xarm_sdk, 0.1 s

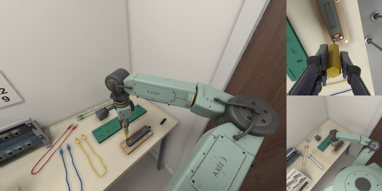R 583 -44 157, 1 0 -100, -99 -11 -1, 20. Base. Camera 240 -27 566, 79 -25 -57, -30 -95 0
arm.set_servo_cartesian([582.8, -43.6, 156.9, -179.7, 0.1, -83.5])
arm.set_gripper_position(144)
base.move(0.0, 0.0, 0.0)

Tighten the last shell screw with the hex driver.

arm.set_servo_cartesian([583.1, -43.8, 155.9, -179.9, 0.1, -111.2])
arm.set_gripper_position(0)
